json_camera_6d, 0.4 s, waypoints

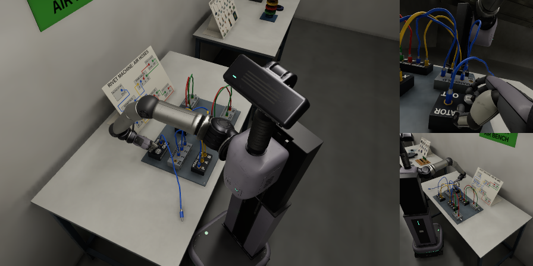R -211 59 1335, 54 26 80, 70 39 -60, 16, tips 15 19 90, 14 59 92, 5 37 60, -8 34 53. Base. Camera 1118, 4 -65 -76
{"arm": {"position": [-0.211, 0.059, 1.335], "rotation": [0.473, -0.881, -0.031, 0.695, 0.395, -0.601], "gripper": 0.016, "thumb": [0.015, 0.019, 0.090], "index": [0.014, 0.059, 0.092], "middle": [0.005, 0.037, 0.060], "ring": [-0.008, 0.034, 0.053]}, "base": [0.000, 0.000, 0.000]}

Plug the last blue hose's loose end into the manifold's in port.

{"arm": {"position": [-0.211, 0.059, 1.333], "rotation": [0.460, -0.888, -0.018, 0.691, 0.370, -0.621], "gripper": 0.016, "thumb": [0.015, 0.019, 0.090], "index": [0.014, 0.059, 0.092], "middle": [0.005, 0.037, 0.061], "ring": [-0.008, 0.034, 0.056]}, "base": [0.000, 0.000, 0.000]}
